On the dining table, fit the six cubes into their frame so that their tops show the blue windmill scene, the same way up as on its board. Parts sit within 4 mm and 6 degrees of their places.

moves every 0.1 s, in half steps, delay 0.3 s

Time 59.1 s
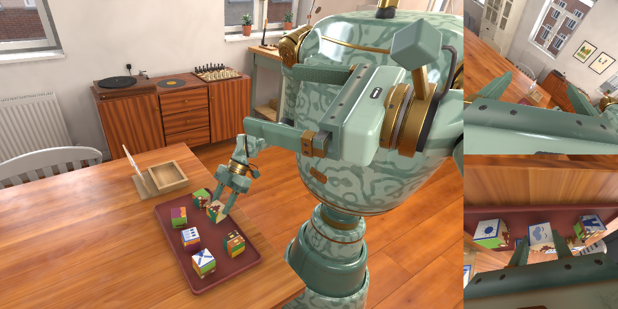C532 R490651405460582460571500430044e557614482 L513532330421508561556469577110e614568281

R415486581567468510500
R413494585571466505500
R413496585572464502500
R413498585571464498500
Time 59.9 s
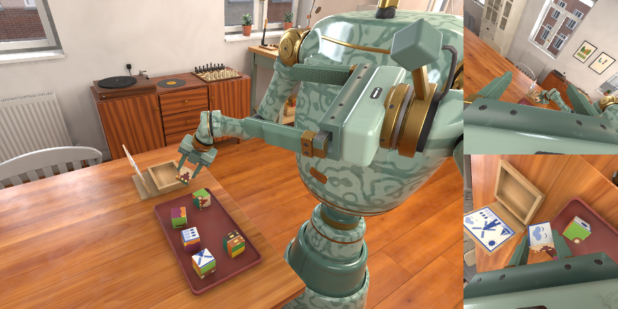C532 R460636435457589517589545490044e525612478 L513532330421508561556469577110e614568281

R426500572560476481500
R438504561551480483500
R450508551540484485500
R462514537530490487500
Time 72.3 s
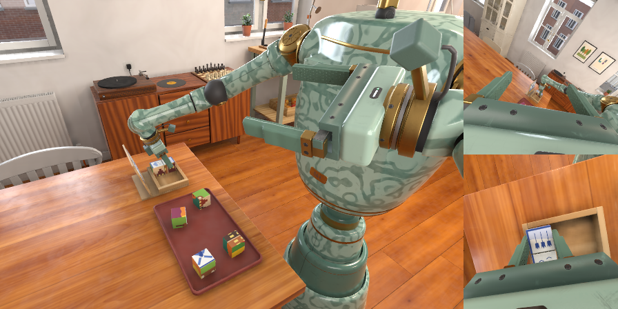C532 R437655474531594517550499413044e487581480 L513532330421508561556469577110e614568281

hold
R500500500500500500510
R500500500500500500509
hold
hold
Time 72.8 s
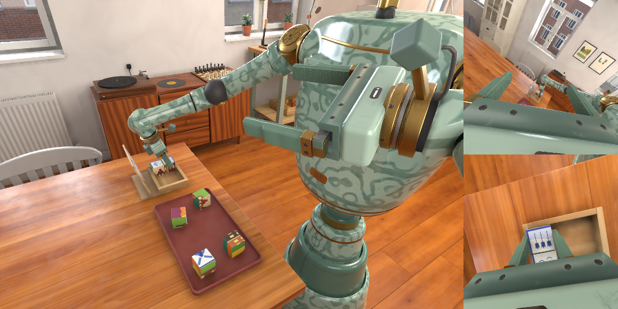C532 R437654474531594517550499413044e487581480 L513532330421508561556469577110e614568281

R503492501
R503478501
R500464500
R500454500
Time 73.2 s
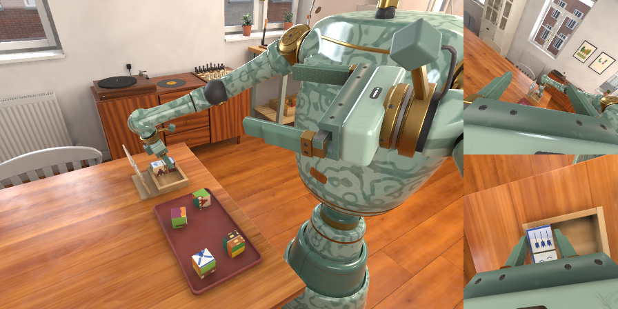C532 R437654475531594517550499413053e487581480 L513532330421508561556469577110e614568281

R506460494499500503511
R515478480496500505500
R530492458492498510500e526514535
R546498433488498515500
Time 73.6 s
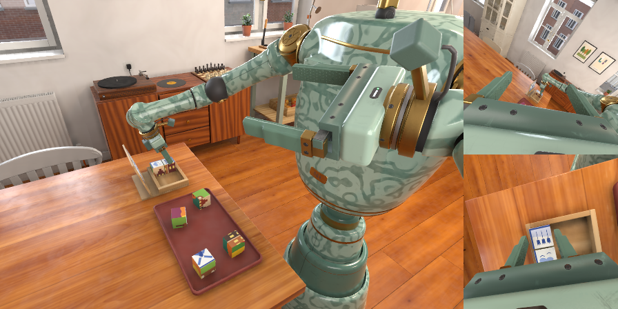C532 R437647474531594517550499413053e488579485 L513532330421508561556469577110e614568281

R560500414485498520500
R569500405483498521500
R573500400481498522500
R572500396482498524500e534528511
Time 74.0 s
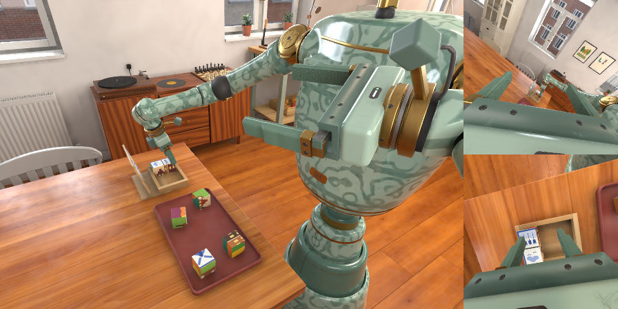C532 R443644465523597513551499414064e493581493 L513532330421508561556469577110e614568281

R570500397482498524500e532536498
R570500397482498524500e529538490
R572500399482498524500e529542478
R572500399482496524500e532548469
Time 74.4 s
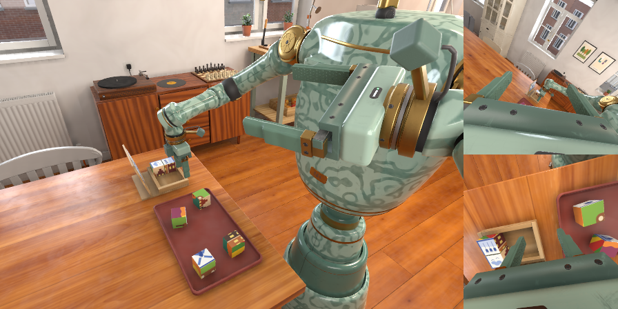C532 R459644444505600501553499415064e501586499 L513532330421508561556469577110e614568281

R572500399482496524500e534552458
R572500399482498524500e539554447
R572500399485498524500
R572500399485498524500
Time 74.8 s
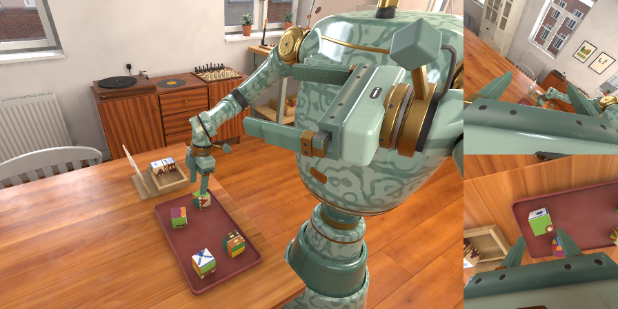C532 R472644424488599490554498416064e508595495 L513532330421508561556469577110e614568281

R569500403483498526500
R566500408485496524500
R557506420487496521500
R545512438488498515500e521514459
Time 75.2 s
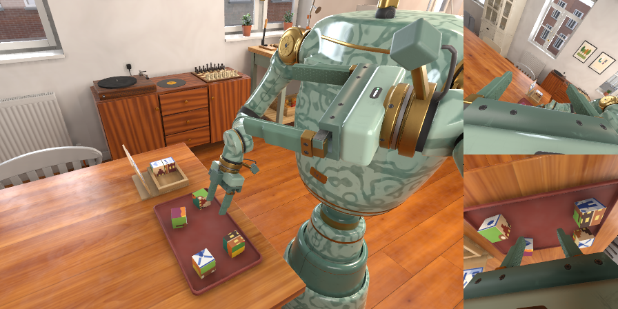C532 R490645398468592477556499417064e517607481 L513532330421508561556469577110e614568281

R529512461492498510500
R512508482
R502506496
R500502500500500500500
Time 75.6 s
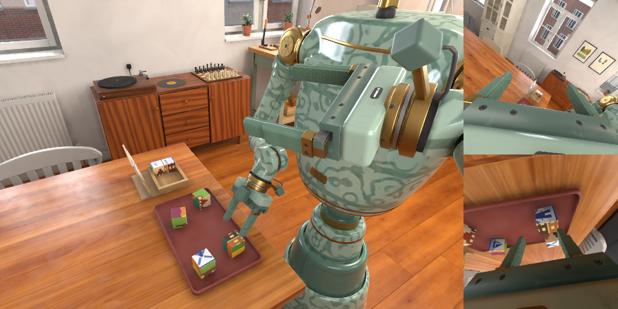C532 R503646380455583468558500418064e526613469 L513532330421508561556469577110e614568281

hold
hold
R498508501500502500500
R497516499
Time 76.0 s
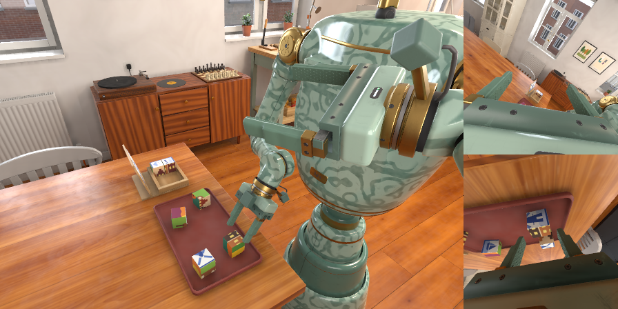C532 R505647378454582467558500419064e526614467 L513532330421508561556469577110e614568281

R497526499
R498534501500500500493
R499530503
R501518502
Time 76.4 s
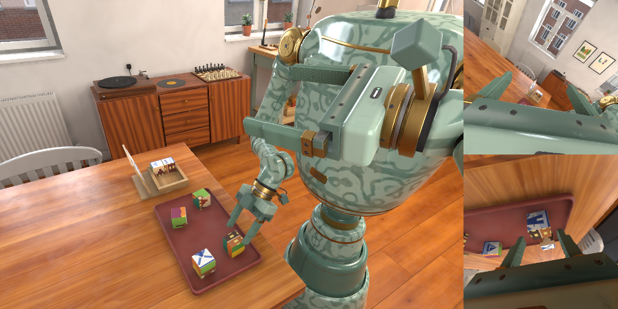C532 R504649378453582467557500418064e526614467 L513532330421508561556469577110e614568281

R500508500
hold
hold
R500500500500500500477
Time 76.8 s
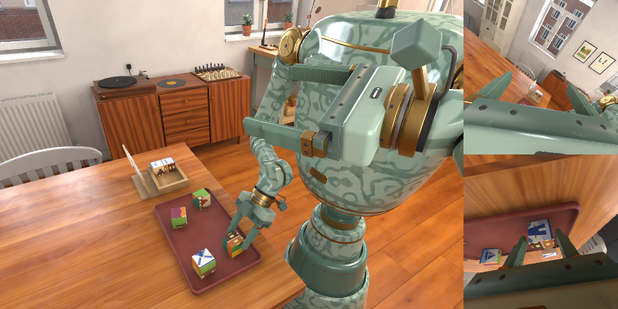C532 R504655378453582467557500418057e526614468 L513532330421508561556469577110e614568281

hold
hold
hold
hold
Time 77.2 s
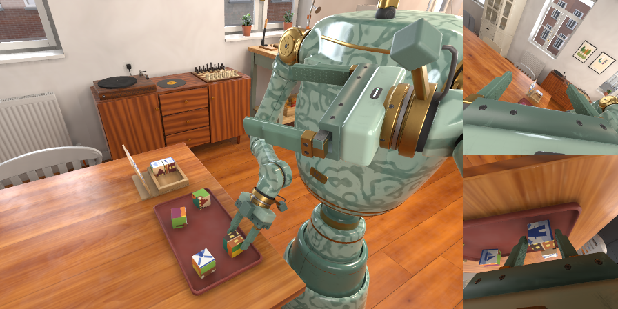C532 R504656378453582467557500418044e526614468 L513532330421508561556469577110e614568281

hold
R501484502
R501466502e498500497
R496440508506498501500e498500494
R486422519513494501500e501500490
R470424542527488504500e497500492
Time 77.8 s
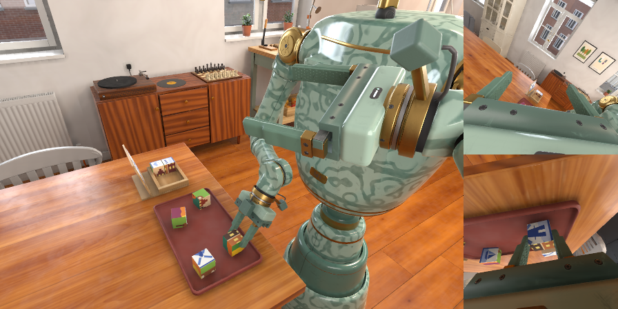C532 R504653378453582467557500418044e526614468 L513532330421508561556469577110e614568281

R453440566540480509500e491498497
R438464583552474509500e480492506
R430486596561470507500e472488516
R427496600564466502500e470484523
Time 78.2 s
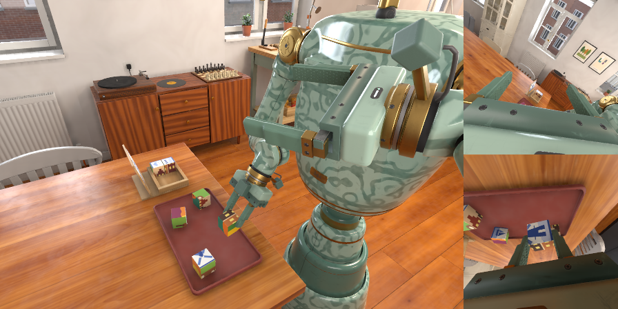C532 R499638385454585476563513424044e525614467 L513532330421508561556469577110e614568281

R426500601565466500500
R426498601564466495500
R427498602563466494500
R428500601564466491500e464474532
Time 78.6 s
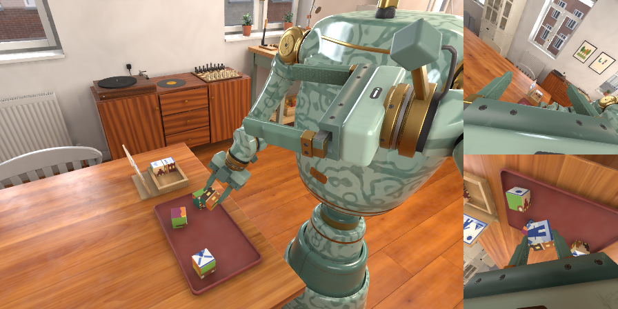C532 R484635405453588503578543455044e520611471 L513531330421508561556469577110e614568281

R427500600563468486500e458470531
R426500598563470482500e450458534
R429498599561472480500e445448537
R431498595556474479500e452448532
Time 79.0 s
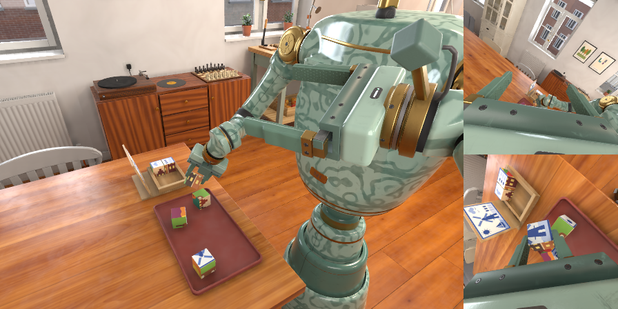C532 R470635425454584528587550494044e513606477 L513532330421508561556469577110e614568281

R438500587552478477500e462456526
R448504574544482480500e470464516
R457508558535486484500
R467512544527490487500
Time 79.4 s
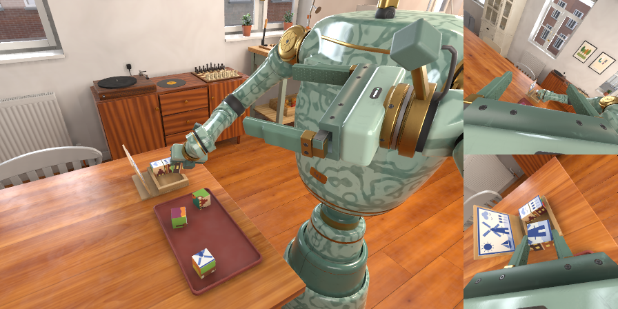C532 R454636446456572555590529534044e502596485 L513532330421508561556469577110e614568281

R478516532519492489500
R490514517
R496508505503498498500
hold
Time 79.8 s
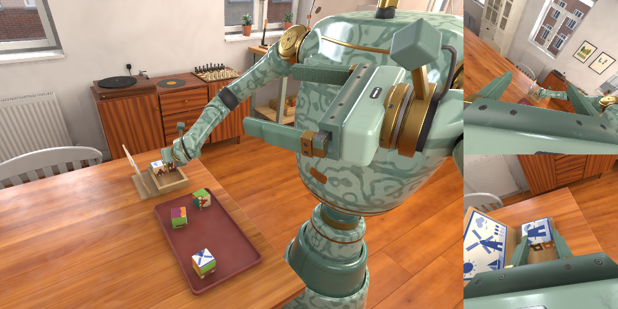C532 R444638460459560569587505548044e496589487 L513532330421508561556469577110e614568281

R502502499
hold
hold
hold
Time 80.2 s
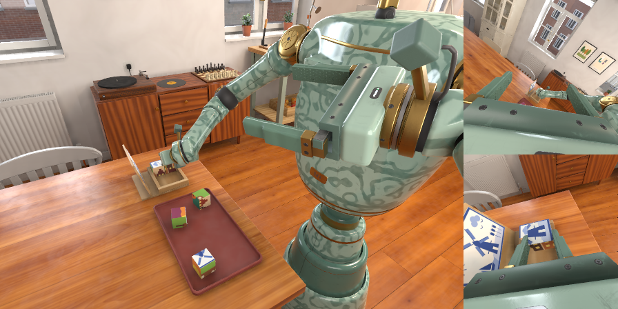C532 R442640463459557571586500550044e495589486 L513532330421508561556469577110e614568281

R501502502
R501508504497500499500
R501516504
R501522502499500498500
R501526502
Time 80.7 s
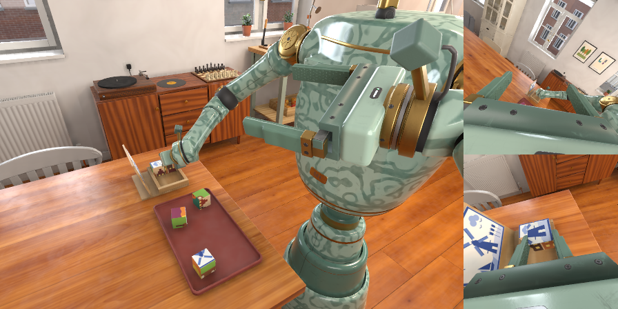C532 R443641463459558571586500550044e495589486 L513532330421508561556469577110e614568281

R499528503
R499528503
R500528500
R503526501
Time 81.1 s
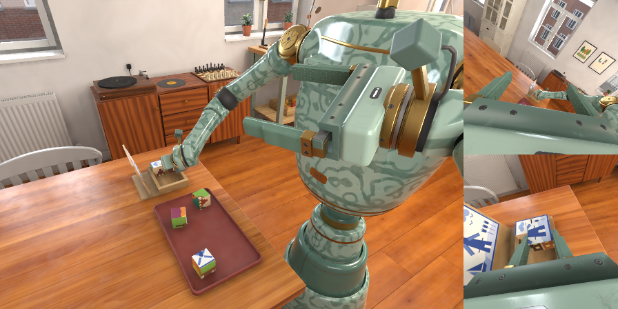C532 R443646463460559570586499550044e495589486 L513532330421508561556469577110e614568281

R504524502
R502518503
R500510500
hold
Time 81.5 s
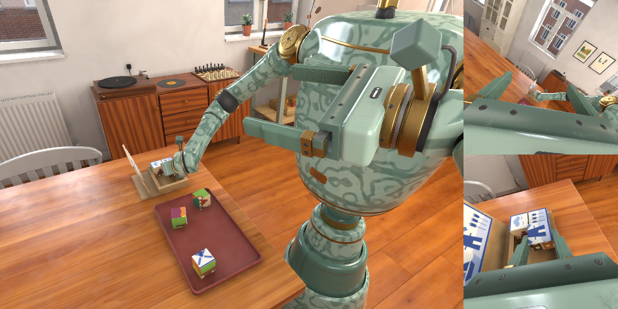C532 R443652464460559570586499550044e496590484 L513532330421508561556469577110e614568281

hold
R501500502
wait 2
R500500500500500500510
R500500500500500500509
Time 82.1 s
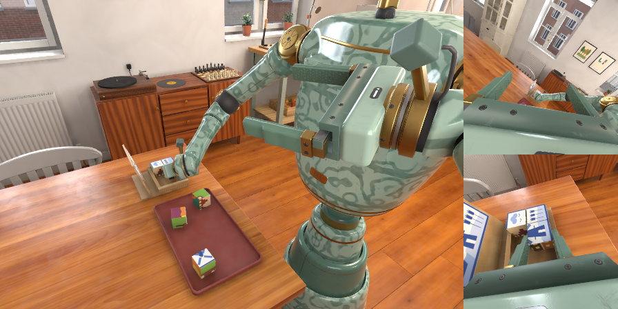C532 R443655464459559570586500550044e496591483 L513532330421508561556469577110e614568281

hold
hold
R500492500
R501478502
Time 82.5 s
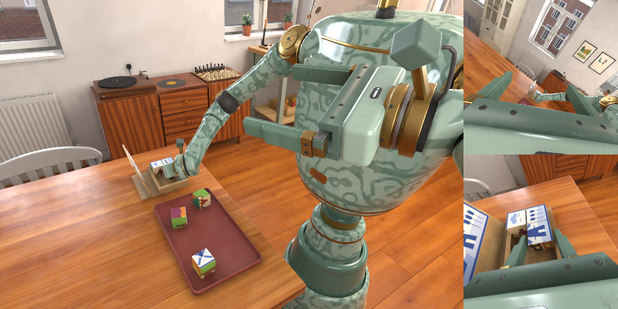C532 R443655464459559570586500550053e496591483 L513532330421508561556469577110e614568281

R501464502
R503454501
R505460489498496497511
R507478474496486493500
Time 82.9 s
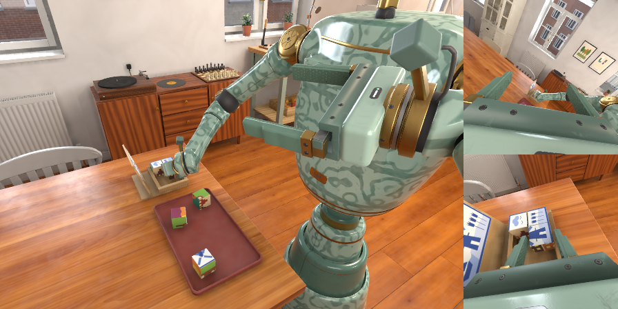C532 R443651464459559570586500550053e496591484 L513532330421508561556469577110e614568281

R516494448492472491500
R526498420488454486500
R531498399487440487500
R534500390489434491500
